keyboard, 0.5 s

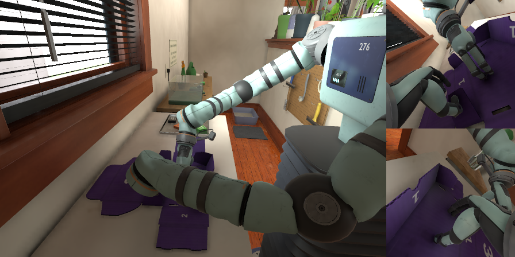R -16 410 528, 0 100 -1, -26 -1 -97, 53, tips 14 3 104, 18 68 105, 4 69 104. L -101 387 483, -7 96 27, 22 28 -93, 15, tips 14 -20 90, 14 -58 91, 5 -37 62. Base. Camera 424, 1 40 92, 100 -2 0

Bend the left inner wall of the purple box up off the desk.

R> x2 L> d12 r36 s62 k4 q3 l1 z10 thumb -1 6 0 index -1 -7 0 middle 0 -1 1
